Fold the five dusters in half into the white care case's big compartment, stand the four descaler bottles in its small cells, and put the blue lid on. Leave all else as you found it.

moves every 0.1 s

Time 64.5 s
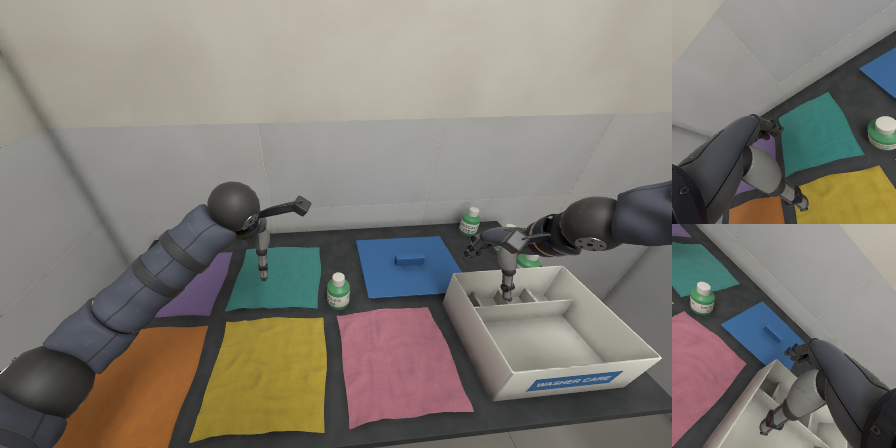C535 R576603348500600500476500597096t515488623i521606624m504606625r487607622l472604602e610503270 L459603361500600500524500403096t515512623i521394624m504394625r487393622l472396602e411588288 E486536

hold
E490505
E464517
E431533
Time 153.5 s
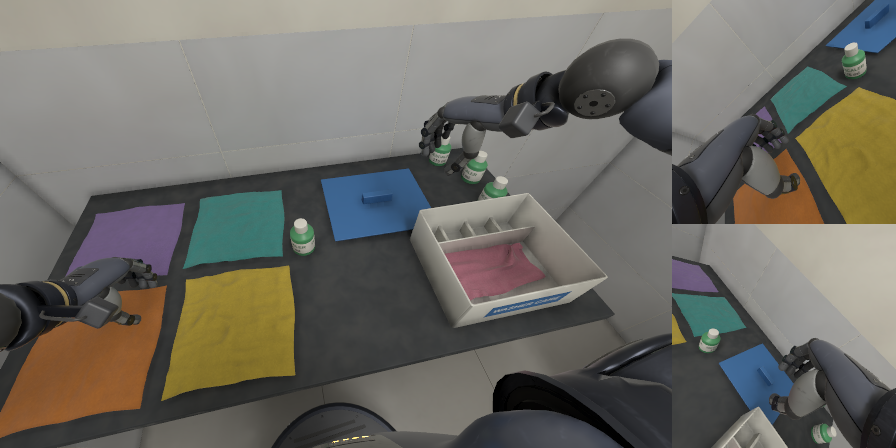C550 R544573348488598515442481579038t515520624i521573625m504573625r488575622l472576610e630544277 L414613301502600505504505400049t515485624i521421625m504421625r487420622l472419610e361553213 E485550

R472496492506502503500
R474497491505501504500
R479496493504500504500
R484497495503500503500
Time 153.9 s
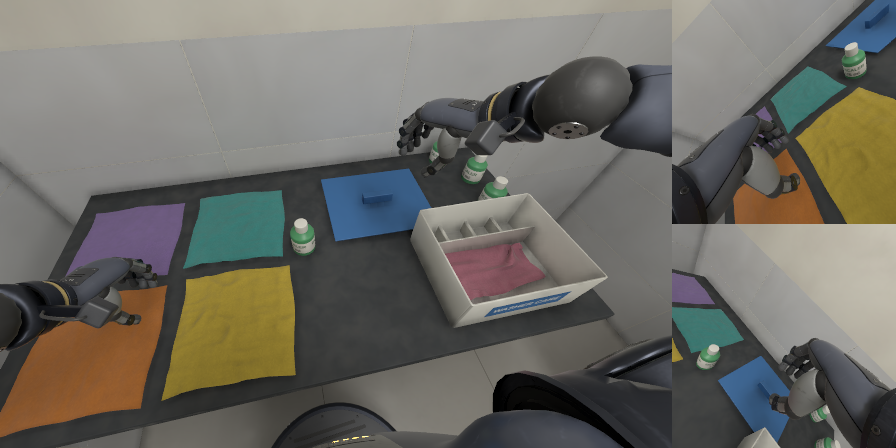C550 R533571345483596523445471578038t515520624i521573625m504573625r488575622l472576610e627530278 L414613301502600505504505400049t515485624i521421625m504421625r487420622l472419610e361553214 E485550

R489497496503500502500
R494498498
hold
hold
hold
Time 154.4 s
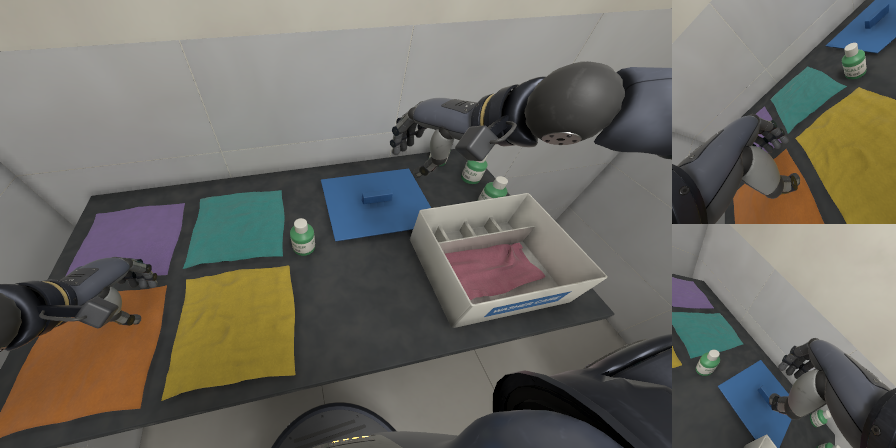C550 R530571345482595525445469578038t515520624i521573625m504573625r488575622l472576610e625527279 L414613301502600505504505400049t515485624i521421625m504421625r487420622l472419610e361553213 E485550

hold
R502504498499498499500
R504510496499495499500t500499500i500501500m500501500l500501500 L500501500
R506517494498493498500 L500501501
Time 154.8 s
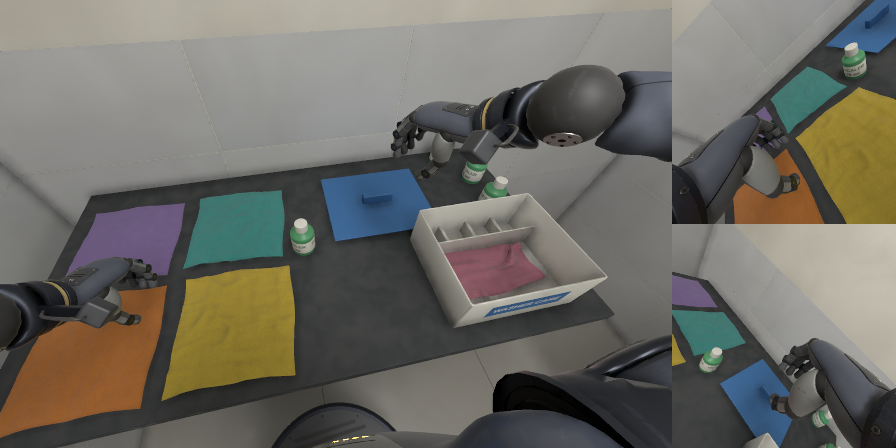C550 R531572344482595524442470576038t515520624i521573625m504574625r488575622l472576610e627530278 L414613301502600505504505400049t515485624i521421625m504421625r487420622l472419610e361553214 E485550

R508523491497491498500t500498500i500502500m500502500r500501500l500502500 L500502501
R510531488496490497500 L500502501
R510538486495488496500t500498500i500502500m500502500r500502500l500502500 L500503501
R508541485495489496500 L500504501
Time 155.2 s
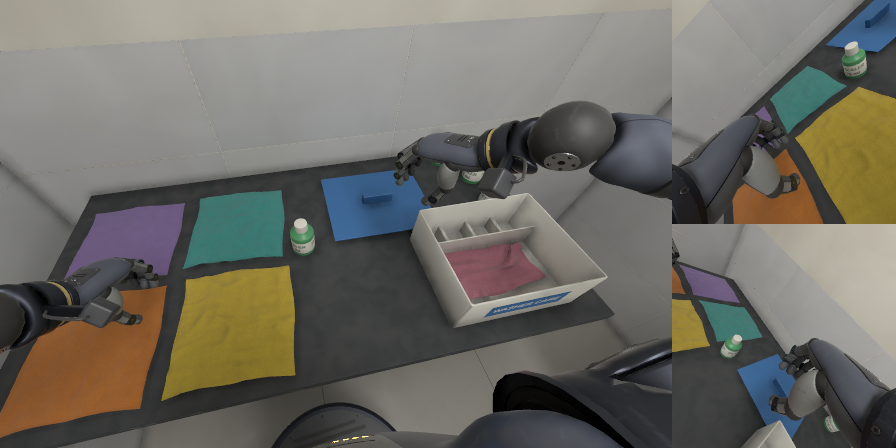C550 R535585339483597516431477568042t515519624i521575625m504576625r488575622l472578610e630546276 L414614301502600505504505400049t515485624i521421625m504421625r487420622l472419610e361553214 E485550

R506542486496491497500t500498500i500502500m500502500r500502500l500502500e502557491 L499505501
R504543487497495497500e499544490 L499506501
R500543487497499498500t500498500i500502500m500502500r500502500 L500506500
R492541486498502499500m500501500e497519497 L500506499
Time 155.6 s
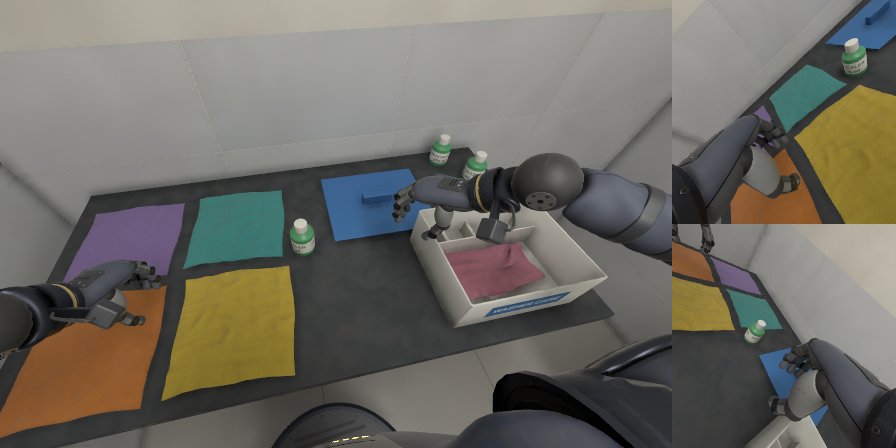C550 R537601334486598510424482563045t515517624i521577625m504577625r487577622l472580610e630566272 L414616302502600505504505400049t515485624i521421625m504421625r487420622l472419610e361554215 E485550

R485540485499504499500t500498500i500502500m500501500r500502500l501501500e493530501 L500506500
R478536484499506499500i500501500e484552501 L501506501
R473533484499508500500i500501500m500501500l500502500 L501506500
R469529484499508500500r500501500 L501506500
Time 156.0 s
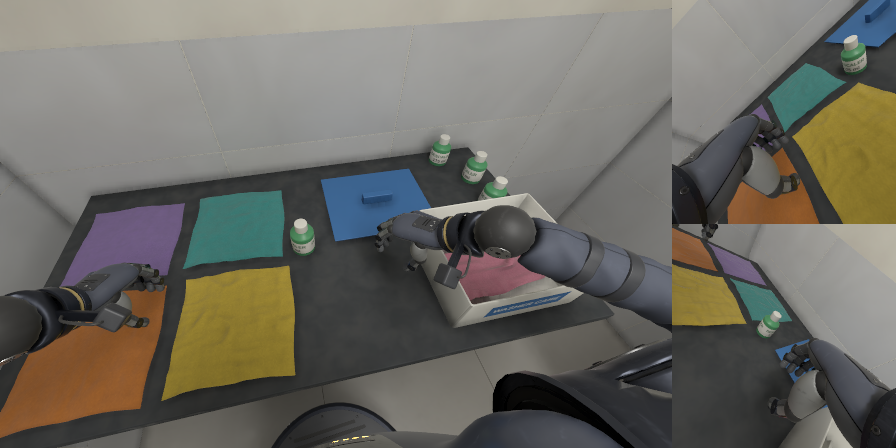C550 R529618327487599509429485568048t515515624i521579625m504578625r487579622l473581610e624585272 L414619302502600505504505400049t515485624i521421625m504421625r487420622l472419610e361554216 E485550

R467526483499509499500 L501507500
R463520484499510499500 L501508501
R460515485499511499500 L501508500
R458509487499511500500 L502507500
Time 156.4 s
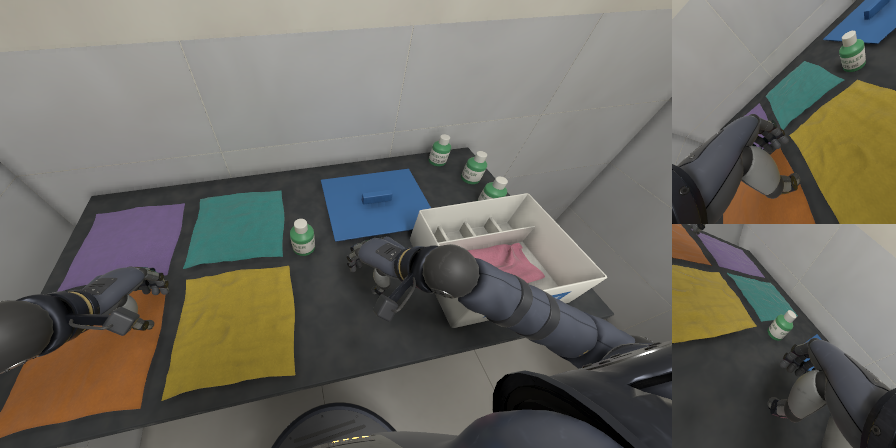C550 R512629319489599508440487579049t515515624i521579625m504579625r487580622l472582610e605611272 L415623302502600505504505400049t515485624i521421625m504421625r487420622l472419610e361555217 E485550

R457506488498511500500 L502505500500500499500
R456504489498512499500 L503505500
R455503489499512499500 L503505500
R454502489499512499500 L503505499
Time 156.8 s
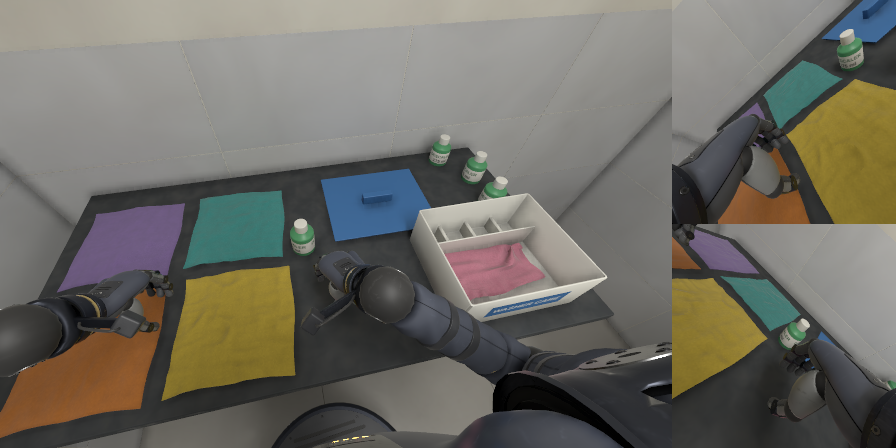C550 R494631314491599508455489589049t515515624i521579625m504579625r487580622l472582610e577627272 L416625302503600505504505400049t515485624i521421625m504421625r487420622l472419610e361556219 E485550

R455503490498511500500 L503505499500499499500
R455504491497511500500e442509500 L505507499
R457507492497511499500 L506511500500500499500
R465514494497508498500 L506522501
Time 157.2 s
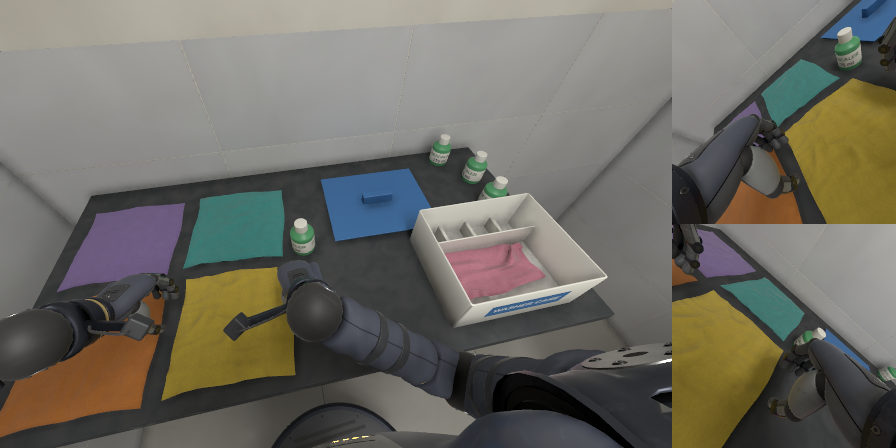C550 R475633311493600505470493595049t515515624i521579625m504579625r487580622l472582610e552631272 L418628302504600505505505400049t515485624i521421625m504421625r487420622l472419610e361557221 E485550

R475523496496504499500 L506532501499500499500
R487526498496502500500 L506535500497500499500
R495524499497501500500 L505531501497500500500
R499519500 L504524501498500500500e501507513
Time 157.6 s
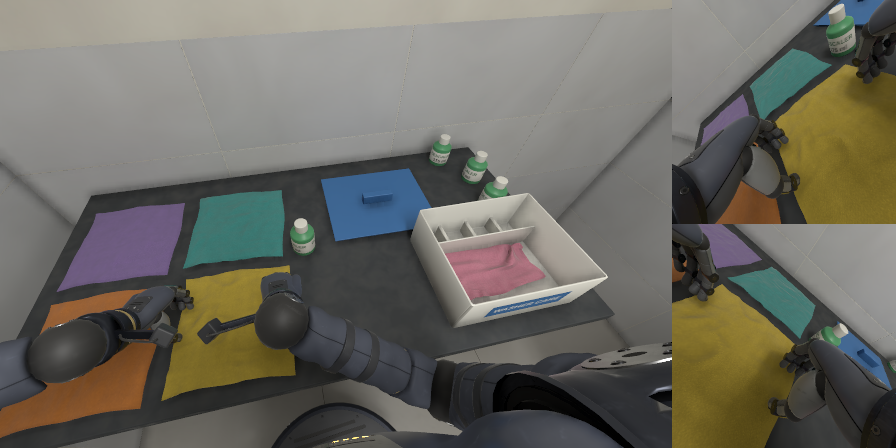C550 R468643309495600500475498597049t515515624i521579625m504579625r487580622l472582610e547632268 L420642302505600502505502400049t515485624i521421625m504421625r487420622l472419610e362563227 E485550

R500513500499499500500 L502517500
R501506500 L501508500
R501502500
L500500500
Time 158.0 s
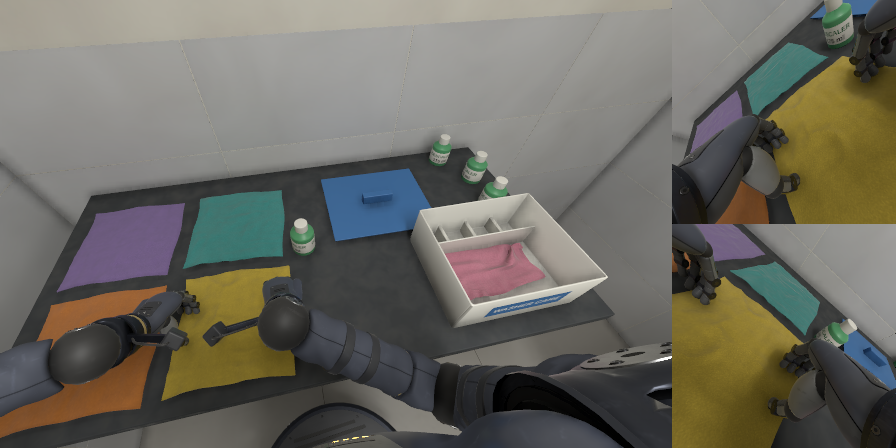C550 R468646309495600499474499597049t515515624i521579625m504579625r487580622l472582610e548632268 L421646302506600501505501400049t515485624i521421625m504421625r487420622l472419610e362564230 E485550

hold
R500501500 L500500500499500500500
R500504500501500500500 L500504500
R500507499502501501500 L500507501498500500500
R500507499 L500507500
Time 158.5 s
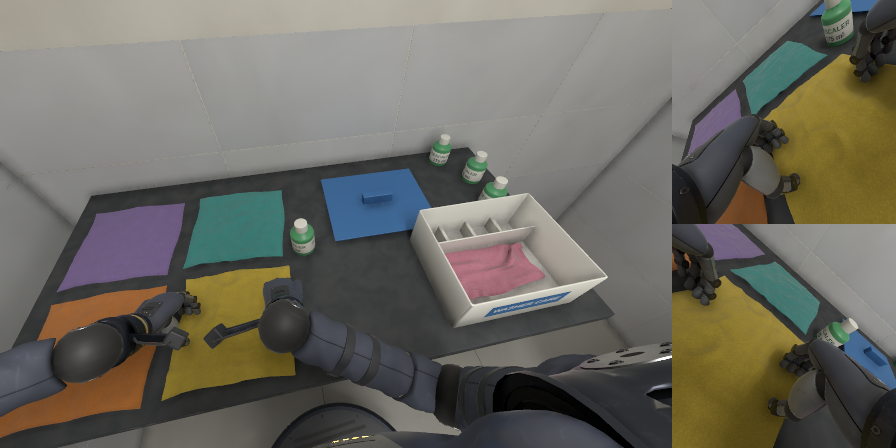C550 R468647309495600500474498597049t515515624i521579625m504579625r487580622l472582610e549632267 L421647302506600500505500400049t515485624i521421625m504421625r487420622l472419610e363565231 E485550

R500506500501500500500 L500505499
R500505501t501499500 L500504499
R500504501
Rt502499501 Lt500501500
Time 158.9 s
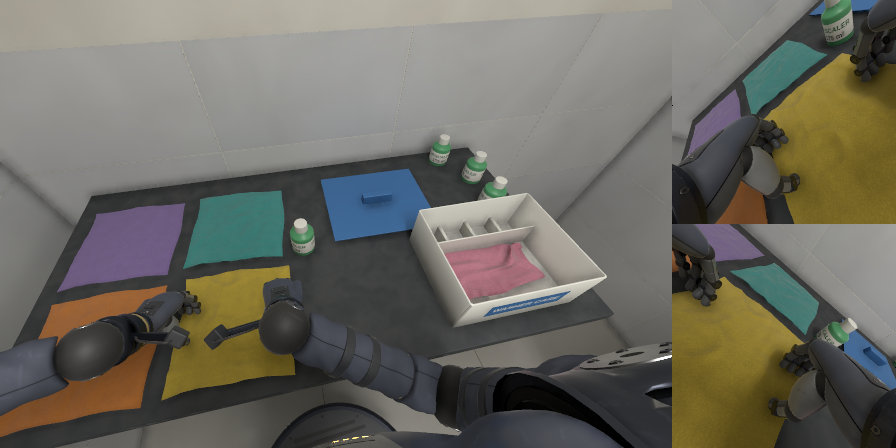C550 R467647309494600501474497597049t514515624i521579625m504579625r487580622l472582610e549632267 L420648303505600500505500400049t515485624i521421625m504422624r487420622l472419610e362565231 E485550

R500504500t502499501 Lm500498502
Li499500500
Lt501501501
hold
R500504500500500500500t502498500
R500503500t502503500i500496500m500496500r500496500l500498500 L500503499t501496500i501504500m500502501r500504500l500502500
R500503500500500499500t501503500i500498500m500499500r500494500l500494500 Li501502500m500500501r500506500l500506500
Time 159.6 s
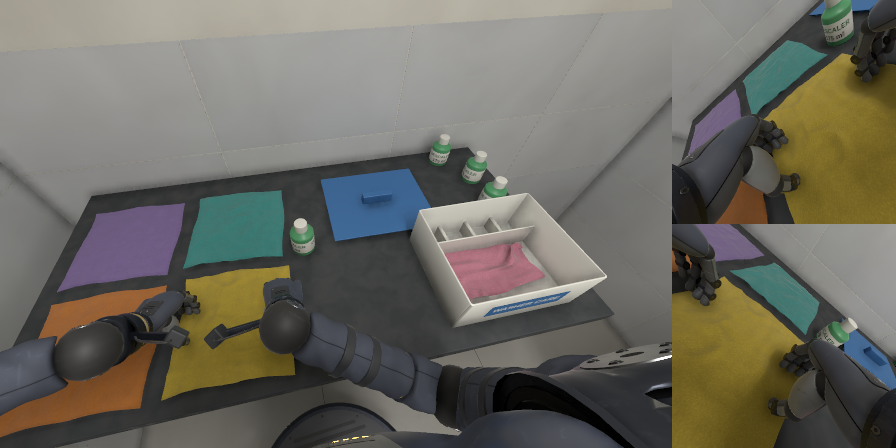C550 R467647309494600501474498597048t514515624i521578625m504578625r487579622l472582610e549632267 L420647303505600500505500400048t515485625i521421625m504422625r487421622l472419610e362565231 E485550

Rt501508500i500496500m500498500r500494500l500494499 Lt501492499i500504500m500502500r500506500
R500503500500500500500t501513498i500495499m500497499r500496500l500494499 Lt501488498i500505500m500504500r500505500l500505500
Rr500497500 Lt500489498i500506499m500505499l500503500
Rt502513498i500496499m500496499l500498500 Lt500492498i500505499m500506499r500503500l500503500
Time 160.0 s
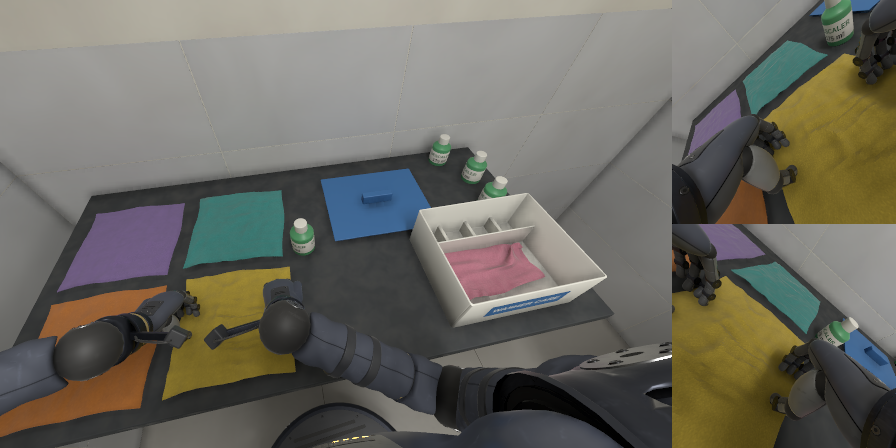C550 R467648309494600500474498597036t515523623i521572624m504575624r487572622l472574609e549632267 L420647303505600500505500400032t516472623i521428625m504423625r487428622l472426610e362565231 E485550

R500502502i500497500m500497500r500497500l500498500 Lt499508501i500498500m500503500r500497500l500497500
Rt501505499r500497500l500497500 Lm500503501
R500500500500500500500t500502500m500497500r500497500 L500500500500500500500m500503501
Rt500501500i500499500m500497500r500497500l500497500 Lm500504501
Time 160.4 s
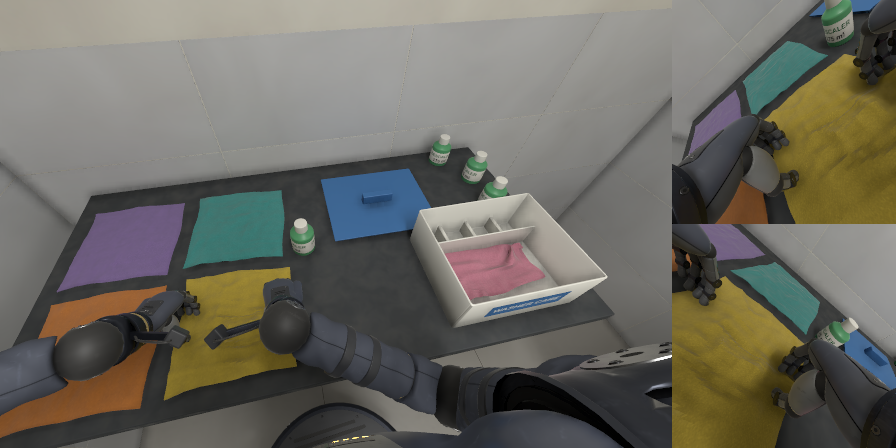C550 R467648309494600501474498597028t516529622i521570625m504574624r487570622l472571609e549632267 L420647303505600500505500400040t515480624i521426625m504424625r487425622l472423610e362565231 E485550

Ri500499500
Rt500502500i500498500m500497500r500498500
Rl501498500 Lm500503500
R500501499t500499501i500500501r500498500 L500502499
R500503499501500500500t499497501l500498500 L500503499
R500504499502500501500t500501500i500499500m500498500r500498500 L500504499500500500500t500495500i500504500m500506499r500504500l500503500
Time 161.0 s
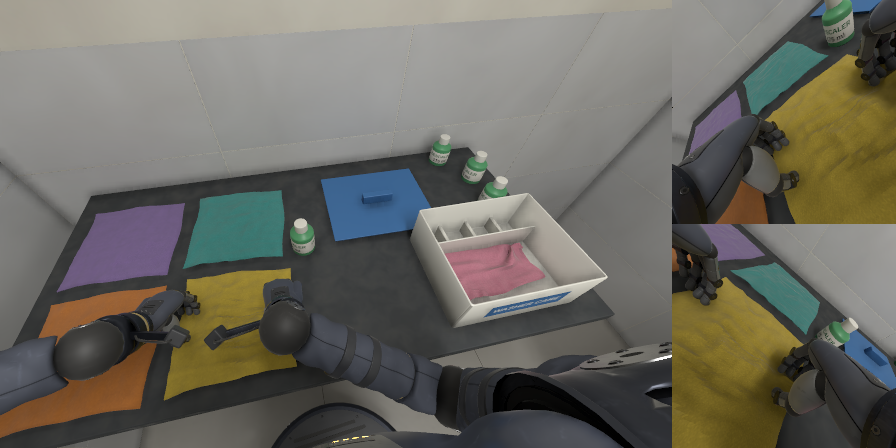C550 R467648309494600501474497597025t516529623i521568625m504571625r487566622l473568609e549632267 L420647303505600501505501400041t515481624i521426625m504425626r487425622l472423610e362565231 E485550

Rt500506499i500496499m500496500r500498500l500498500 L500504498i500501500m500502500r500506500l500506500
Ri500495499 Lt501491499i500503500m500503500
Rt501506499m500496500r500498500 Lt501488498i500504499m500505499r500504500l500505500
Ri500497500l500499500 Lt501489498i500505499
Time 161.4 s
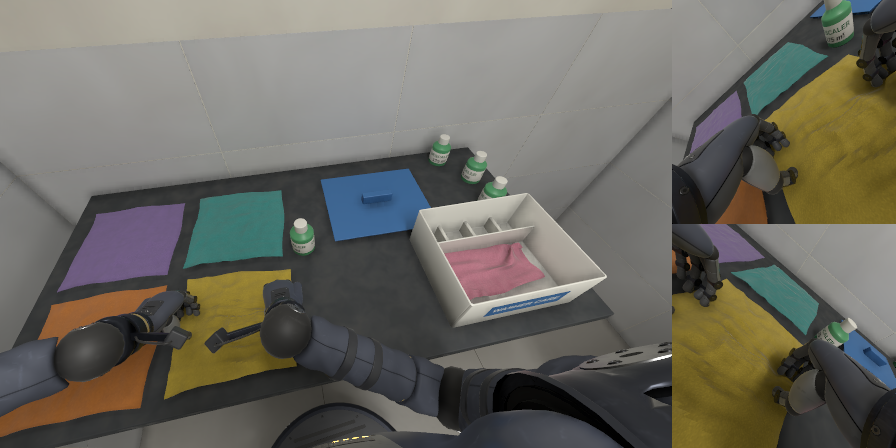C550 R467648309493600502474496596020t515531623i521564624m504568625r487565622l473566609e550632267 L420647303505600502505501400031t516474624i521429625m504425625r487431622l472429610e362565231 E485550

Rm500497500r500498500l500498500 Lt500493498i500505499m500507499r500503500l500503500
Rt500502500m500497500r500498500 Lt500496499
Rt499498501r500498500l500498500 Lt499509502i500497501m500503500r500499500l500499500
Rt499496501i500501500r500498500 Lm500504500r500496500l500496500
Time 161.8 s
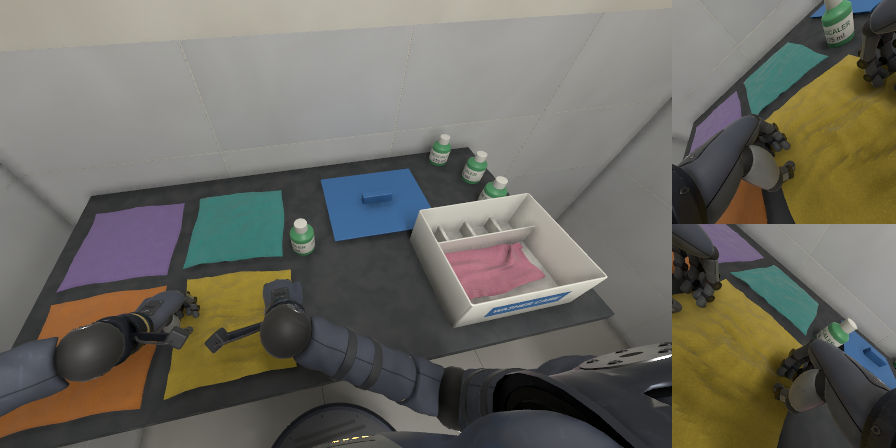C550 R467648309493600503474495596014t516536622i521563625m504567624r487563622l472564609e550632266 L420647303505600502505501400023t516468622i521433624m504427625r487433622l472431610e362565231 E485550

Rt499495502r500498500l500498500 L500503498500500500500i500497501
Ri500502501 L500504497503499500500m500505501
R500500500500500500500 L500500500499500500500m500505500
Rr500498499 Lt500505501
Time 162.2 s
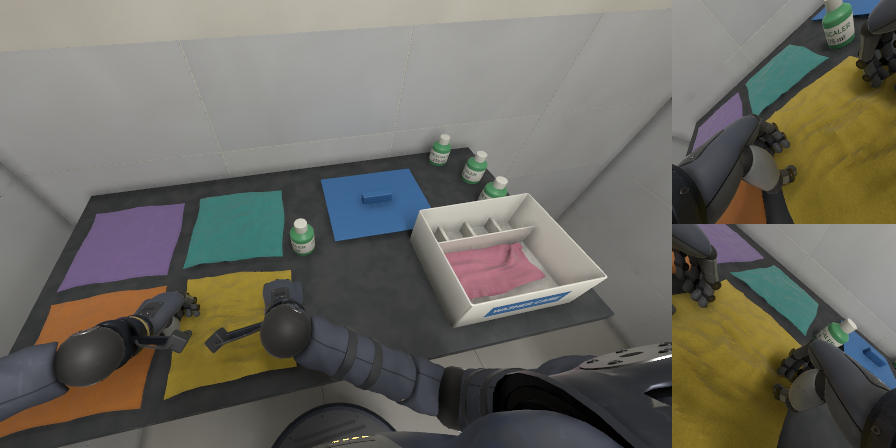C550 R467648309493600503474495596015t516535623i521564625m504566625r487561622l472562609e550632267 L420647303505600503505503400030t515474624i521430625m504429626r487429622l472427610e362565231 E485550

Rt500497501i500499500l500499500
Rm500498500r500498500 Lt500501500m501500500
Lm500499500
R500502500i500499500
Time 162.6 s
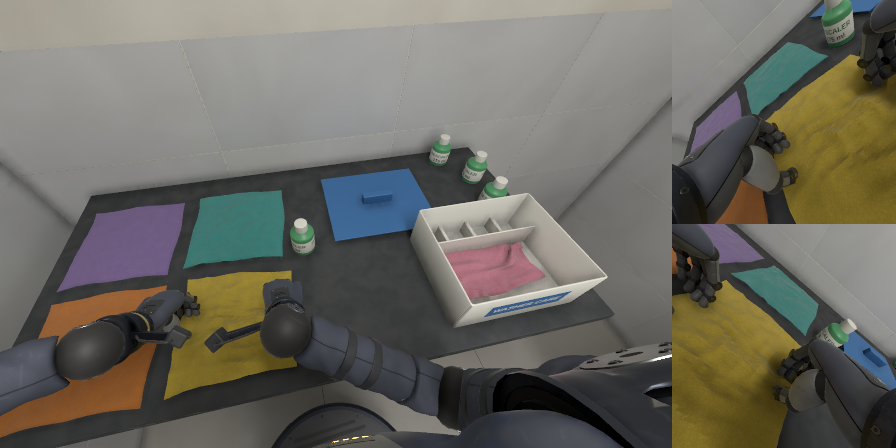C550 R467647309493600503474495596015t515534623i521564625m504564625r487559622l472561609e550632266 L420647304505600501504501400031t515476624i521430625m504431625r487429622l472427610e363565231 E485550

R500503500502500500500r500502500l500502500 Lm500499500
Rt500498501m500501501r500499500l500499500
Rt500502499i500498499m500499500r500499500
R500504500t500507499i500496499 Lm500499500
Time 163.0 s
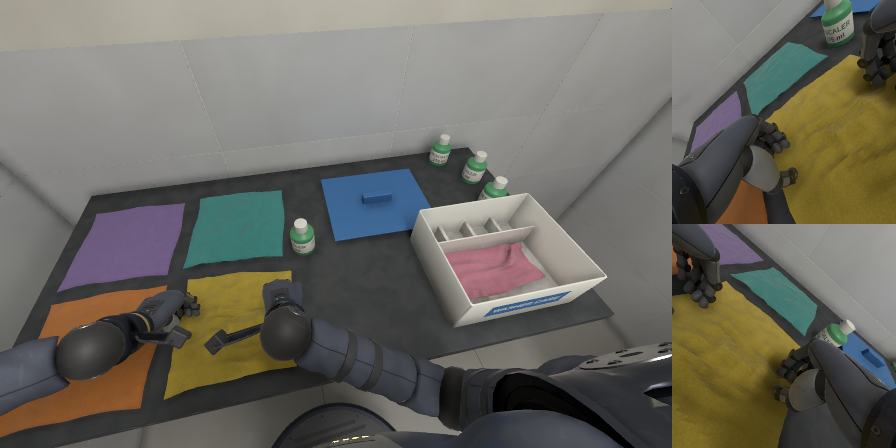C550 R467647309493600505474494596014t515534623i521562625m504564625r487559622l472561609e550632266 L420647304505600501504501400031t515476624i521430625m504430625r487429622l472427610e363565231 E485550

Rt501509498i500494499m500497499
Ri500496499
Rt501508497i500497499m500497499r500499500l500499500
R500503502t501507498i500498499r500498500l500498500
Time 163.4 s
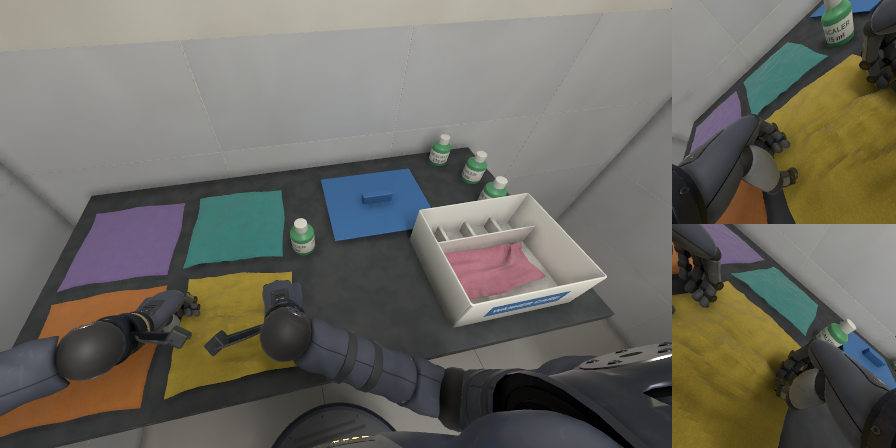C550 R467648309493600505474494596003t516541622i521557624m504561624r487558622l472560609e550632266 L420647303505600501504501400032t515477624i521430625m504430625r487429622l472427610e363565231 E485550

hold
hold
R501501500
R501502500502500501500i500498500
R501503500505501502500 Lt501500500
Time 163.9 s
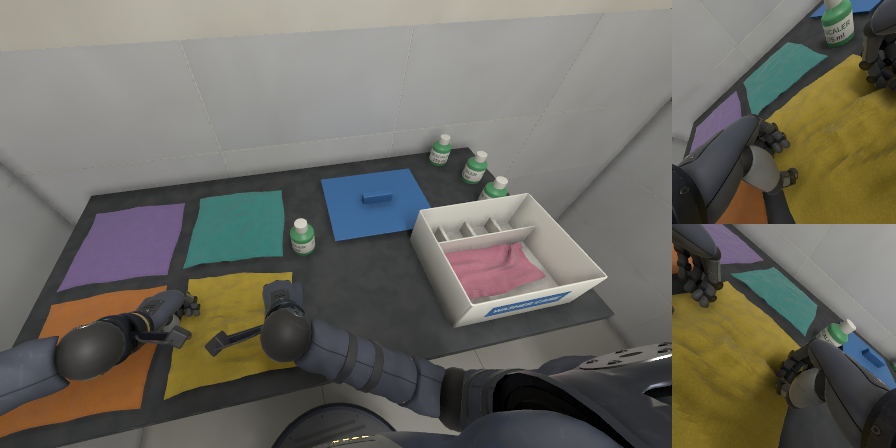C550 R467648309492600506474492596002t516542622i521557624m504560624r487557622l472559609e551633266 L420647303505600501504501400032t515477624i521430625m504430625r487429622l472427610e363565231 E485550

R501504500506501502500m500499500
Rt500503499i500498499r500499500
R500504501l500499500
Lt500499500
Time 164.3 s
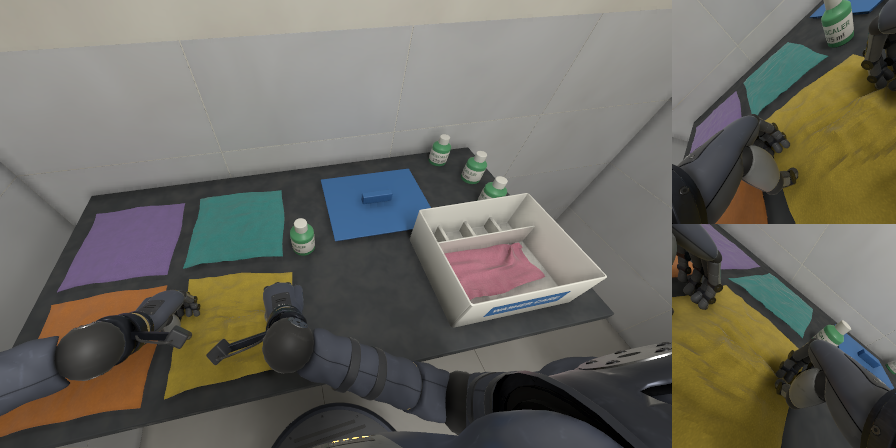C550 R467648309490599511475487596001t516542622i521557624m504560624r487556622l472558609e552633265 L420647304505600501504501400032t515477624i521430625m504430625r487429622l472427610e363565231 E485550

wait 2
R500502501t500503499i499497499m500498500 L500499500t500495500i500504500m500505500r500504500l500504500
R500501501t500504499 L500497500t500498500i500501500m500500501r500505500l500505500
R500499501 L499496501t500503500i500497500m500496500r500500501l500501500
R500497501 L500497501t499511500i500489500m500489500r500490500l500490500
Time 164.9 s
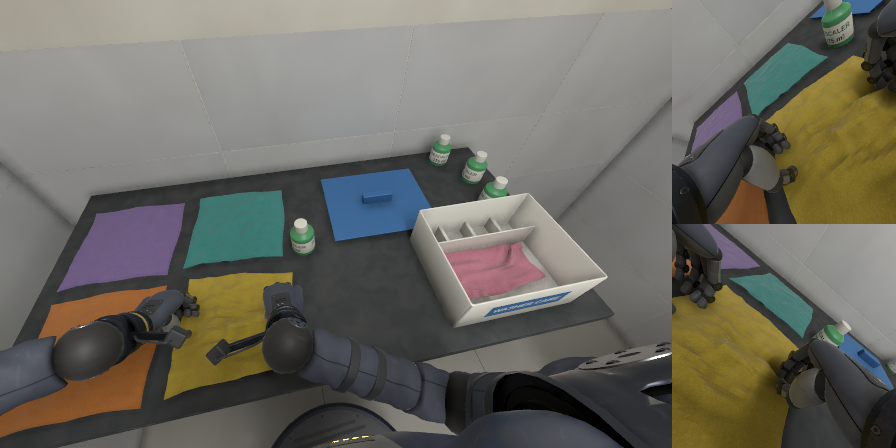C550 R467648309491599511475487596001t515543622i520557624m504560624r488556622l472558609e552633265 L420646303505600501504501400029t515475624i521431625m504430626r487433622l472431610e363565231 E485550

R500494501t501504499 Lt500514500i500486500m500487500r500489500l501487500
R500492501i500496500 Lt500512500i500489500m500490500r500489499l501489499
R500492500r500499500 Lt500507500r500491499l501493499
R500492500t501504499i500496499m500498500l500499500 L499501500l500495500
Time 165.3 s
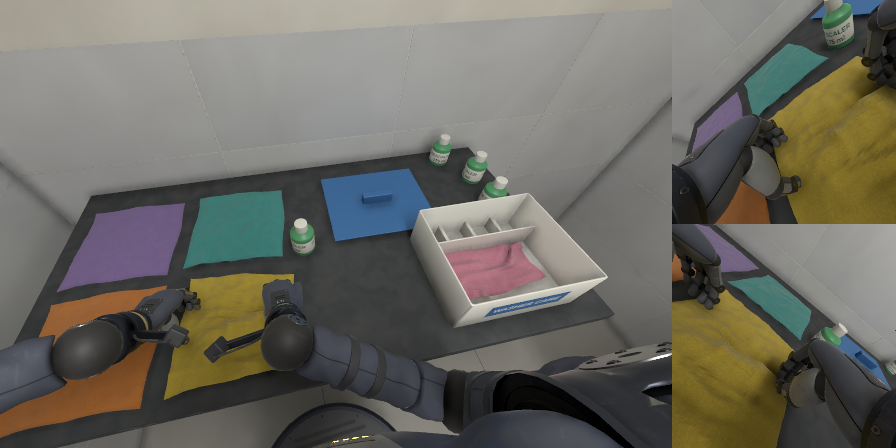C550 R467645309491599511475487596000t515543622i520557625m504559624r488556622l472558609e551633265 L421646303505600501504501400055t515488624i521418625m504418626r487421622l473418609e362565231 E485550

R500494500t501505498i500495498r500498500 Lr500497500
R500496500t501506498m500498500l500498500 L500501500l500499500
hold
hold
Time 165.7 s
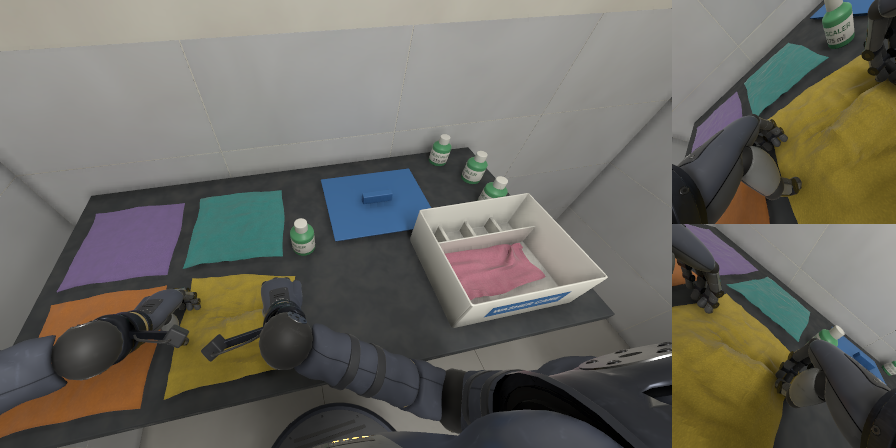C550 R467643309491599511475487596000t516543622i521557625m504557625r488554622l472556609e550633265 L420646303505600501504501400058t515490624i521417625m504417625r487416622l473415609e363565231 E485550

hold
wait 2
L503500500
L505500500
L505500501
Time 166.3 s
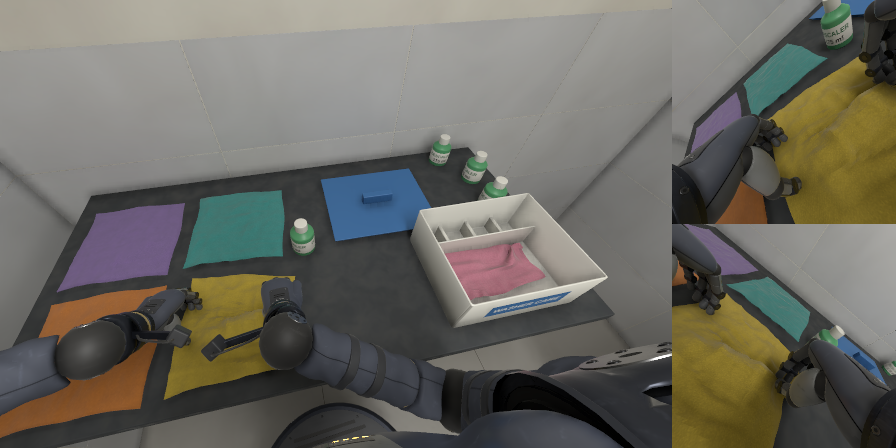C550 R467643309491599511475487596000t516544622i521557625m504557625r488554622l472555609e550633265 L422646303505600501504501400058t515490624i521417625m504417625r487416622l473414609e363565231 E485550

L504500501
hold
hold
hold
L500503500501500500500
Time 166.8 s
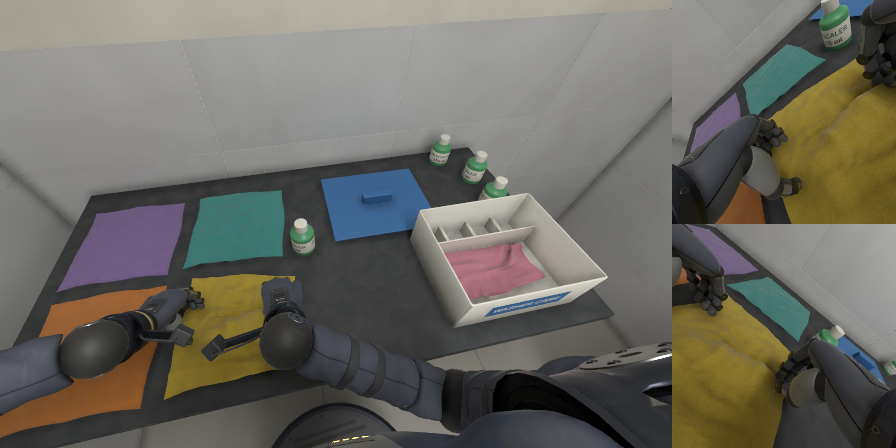C550 R467643309491599511475487596000t516544622i521557625m504557625r488554622l472555609e550633265 L422646304505600502504501400058t515490624i521417625m504417625r487416622l473414609e363566232 E485550

L500507500502500500500
L500509499
L500509499
L499507499
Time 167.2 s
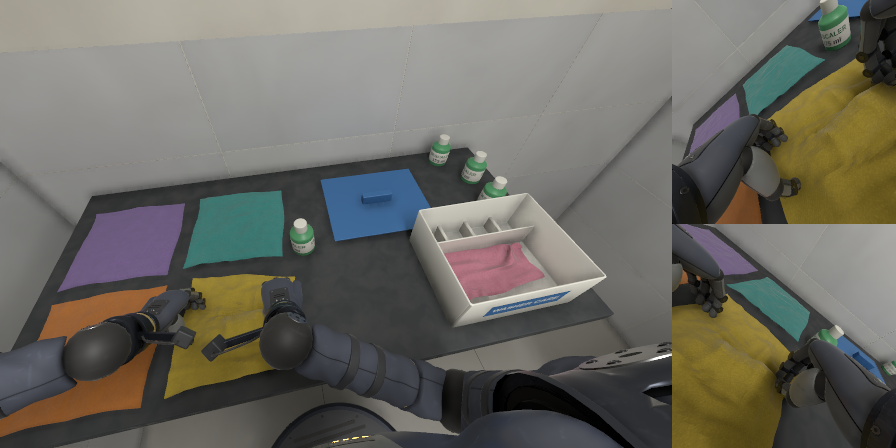C550 R467643309491599511475487596000t516544622i521557625m504557625r488554622l472555609e550633266 L422648304505600503504502400058t513490624i521417625m504417625r487416622l473414609e363567233 E485550

L499505499t502499501
hold
Lt503499501
L499505499
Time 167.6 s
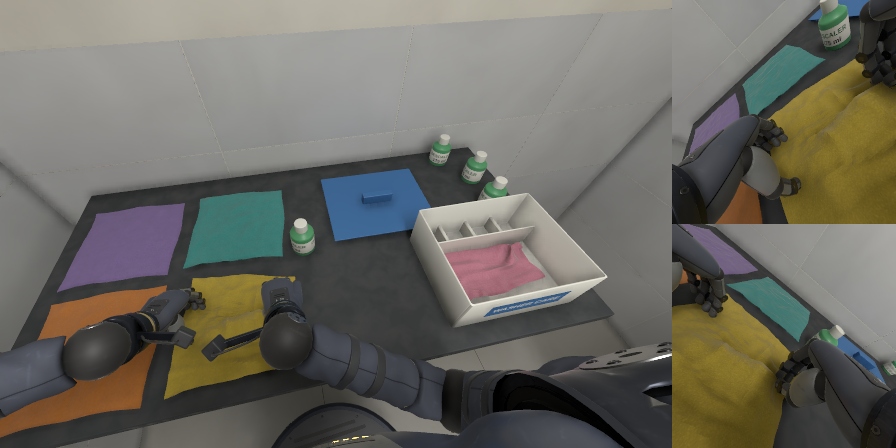C550 R467643309491599511475487596000t516544622i521557625m504557625r488554622l472555609e550633266 L422647304505600502504502400058t514490624i521417625m504417625r487416622l473414609e363566233 E485550

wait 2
Lt503499500
hold
L499505499
L499504499t502495500i500505500m500505500r500505500l500505500
Lt501495500
hold
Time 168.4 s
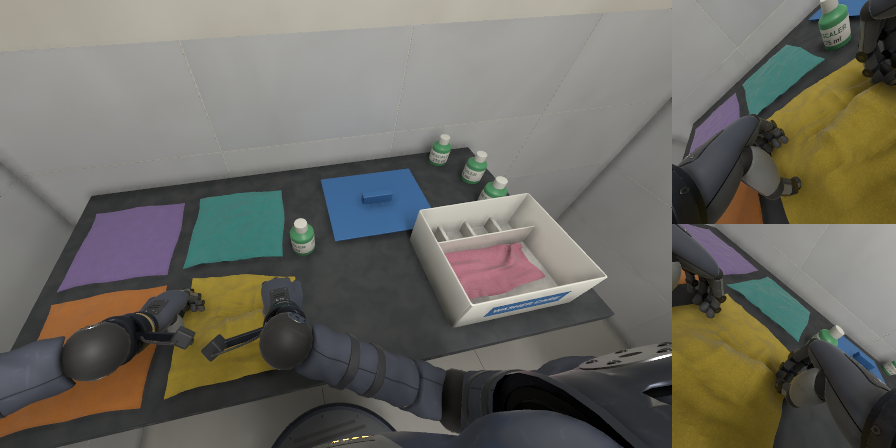C550 R467643309491599511475487596000t516544622i521557625m504557625r488554622l472555609e550633266 L422647304505600502504502400053t514489624i521421625m504420625r487421622l473419609e363566232 E485550

Lt501497500i500501500m500501500r500505500l500505500
L499503500t501492500i500502500m500501500r500505500
Lt501487499i500505499m500503499
Lt501486499l500502500
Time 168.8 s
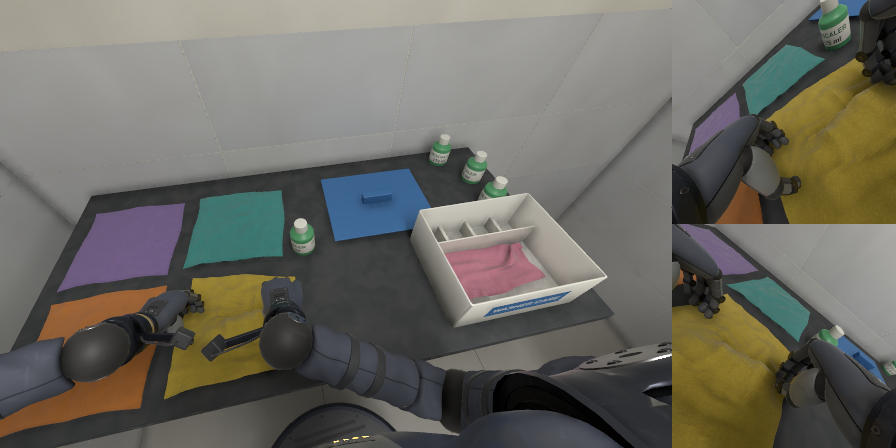C550 R467643309491599511475487596000t516544622i521557625m504557625r488554622l472555609e550633266 L422647304505600502504502400051t514488624i521423625m504421625r487425622l473423609e363566232 E485550

Lt501486499i500505500m500503500r500502500
Lt501486499i500503500m500503500r500502500l500502500
L499503502502500500500t501498501i500496501m500499501r500496500l500496500
L500501501500500500500t501498500l500495500
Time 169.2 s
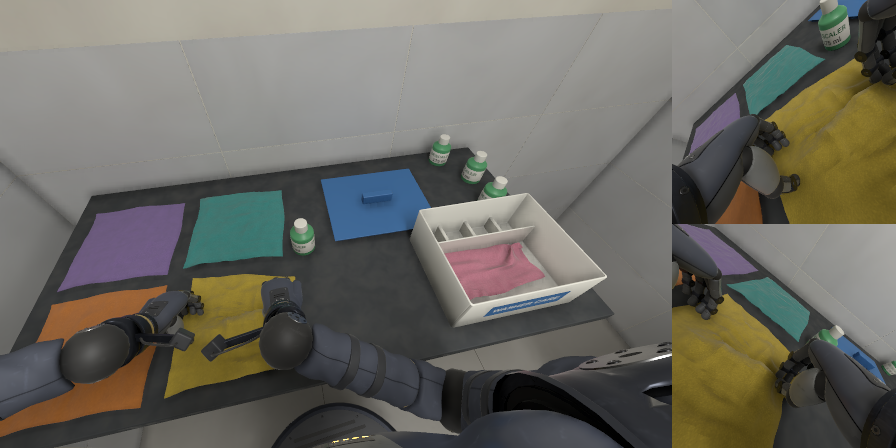C550 R467643309491599511475487596000t516544622i521557625m504557625r488554622l472555609e550633266 L422647303505600503504503400046t514486625i521426625m504424625r487425622l473423609e363566232 E485550

hold
L500501501
Lt501497500m500498500
Lt501497500
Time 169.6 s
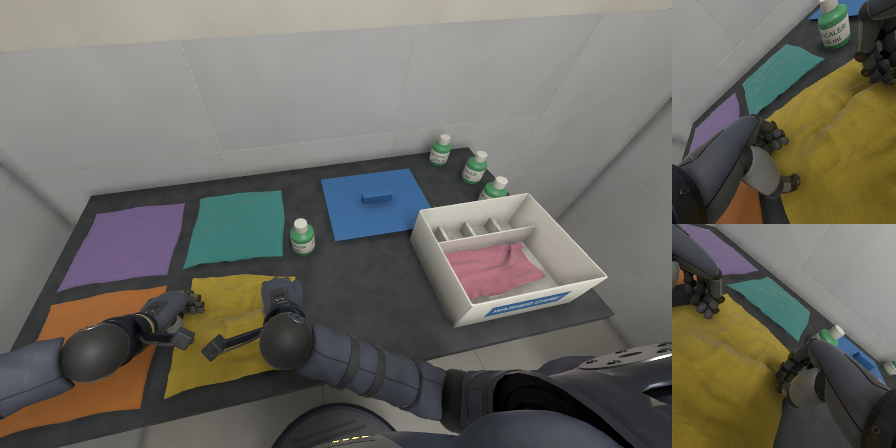C550 R467643309491599511475487596000t516544622i521557625m504557625r488554622l472555609e550633266 L422647303505600502504502400047t515485624i521423626m504423625r487422622l473420609e363566232 E485550

Lt501497500m500498500
L500502501t501497500
L500504501t501496500i500502500m500501500r500502500l500501500
Lt500494500i500505500m500505500r500505500l500505500
Li500505500
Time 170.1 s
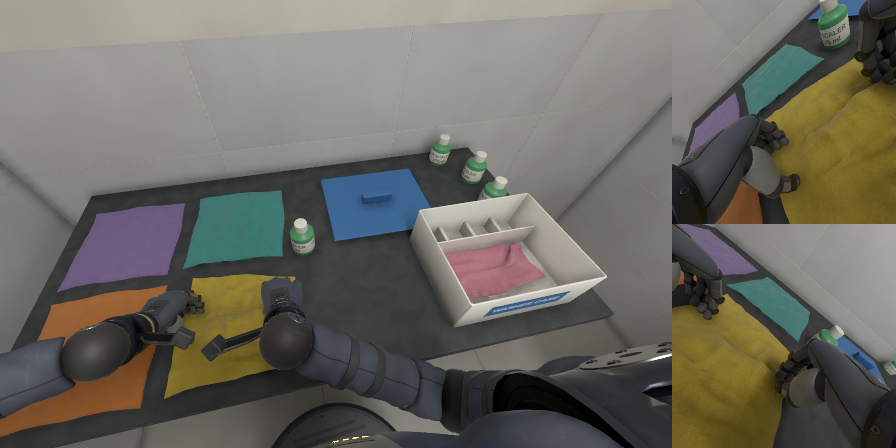C550 R467643309491599511475487596000t516544622i521557625m504557625r488554622l472555609e550633266 L422647304505600502504502400045t514485624i521426626m504425625r487425622l473422609e363566232 E485550

L499504500500500500500i500504500m500505500r500504500l500505500
Lm500500499r500505500l500505500
Lt501489498i500503499m500501499r500505500l500505500
L499503500t502485498i500505499m500502499
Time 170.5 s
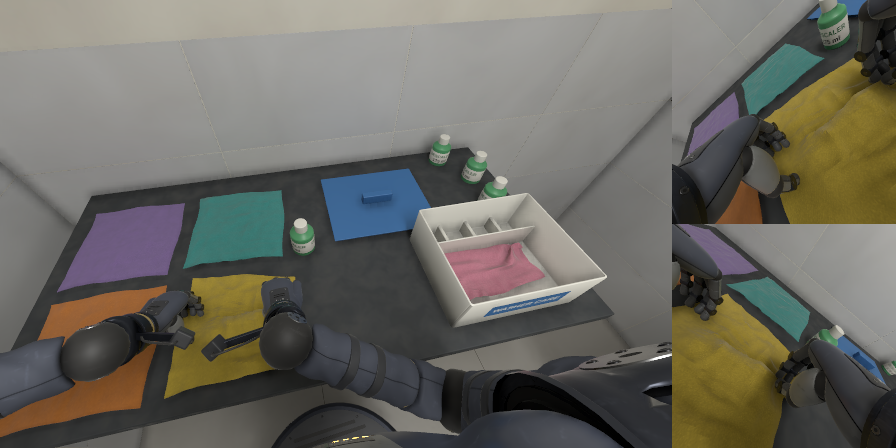C550 R467643309491599511475487596000t516544622i521557625m504557625r488554622l472555609e550633266 L422647303505600501504501400041t514484624i521430625m504427624r487431622l472429609e363566232 E485550

L499503501
Li500504499m500503500r500501500l500502500
Lt501489498r500502500l500502500
Li500502500m500503500l500503500
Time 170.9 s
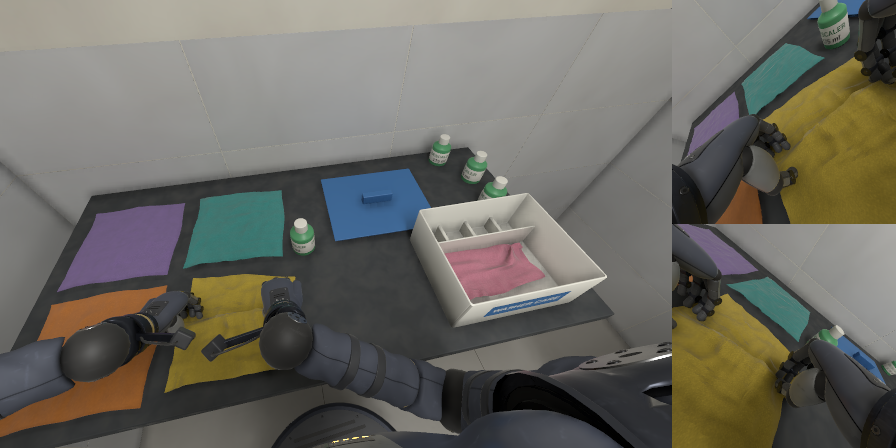C550 R467643309491599511475487596000t516544622i521557625m504557625r488554622l472555609e550633266 L422648303505600501504501400028t515475623i521434624m504430624r487433622l472431609e363566232 E485550

Lt500494499r500503500
Lt500499501i500500501m500501501l500502500
Lt500502501r500503500l500502500
Lm500500501l500502500
L500504499m500501501r500502500l500503500
